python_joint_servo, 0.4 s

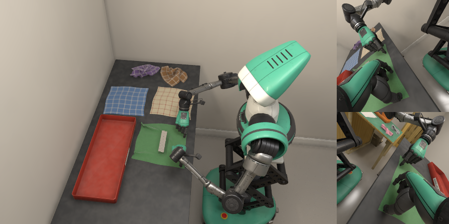R joints 34 43 -41 111 78 -75 -45, 395 -88 864, 0 0 -100, 0 100 0, 43, tips 15 7 125, 15 86 125, 6 43 74, -10 41 66, -22 39 60. L joints 23 34 -24 111 71 -88 -52, 395 112 865, 0 0 -100, 0 100 0, 43, tips 15 -7 124, 15 -86 125, 7 -44 75, -10 -40 66, -21 -39 60. Torso joints 276. Base. Camera 352 1015 2229, 9 -67 -74, -99 -12 0
right.servo_j([0.601, 0.759, -0.723, 1.945, 1.363, -1.309, -0.792])
right.gripper.move(0.043)
right.move_thumb(0.015, 0.007, 0.125)
right.move_index(0.015, 0.086, 0.125)
right.move_middle(0.006, 0.043, 0.074)
right.move_ring(-0.010, 0.041, 0.066)
right.move_little(-0.022, 0.039, 0.060)
left.servo_j([0.399, 0.599, -0.420, 1.946, 1.241, -1.530, -0.900])
left.gripper.move(0.043)
left.move_thumb(0.015, -0.007, 0.124)
left.move_index(0.015, -0.086, 0.125)
left.move_middle(0.007, -0.044, 0.075)
left.move_ring(-0.010, -0.040, 0.066)
left.move_little(-0.021, -0.039, 0.060)
torso.move(0.276)
base.move(0.000, 0.000, 0.000)

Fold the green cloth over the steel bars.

right.servo_j([0.603, 0.755, -0.729, 1.942, 1.354, -1.310, -0.790])
right.gripper.move(0.020)
right.move_thumb(0.016, 0.023, 0.124)
right.move_index(0.016, 0.068, 0.124)
right.move_middle(0.006, 0.043, 0.072)
right.move_ring(-0.010, 0.041, 0.063)
right.move_little(-0.021, 0.039, 0.057)
left.servo_j([0.399, 0.597, -0.426, 1.940, 1.234, -1.529, -0.903])
left.gripper.move(0.017)
left.move_thumb(0.016, -0.024, 0.123)
left.move_index(0.016, -0.069, 0.124)
left.move_middle(0.007, -0.044, 0.072)
left.move_ring(-0.010, -0.040, 0.063)
left.move_little(-0.021, -0.039, 0.057)
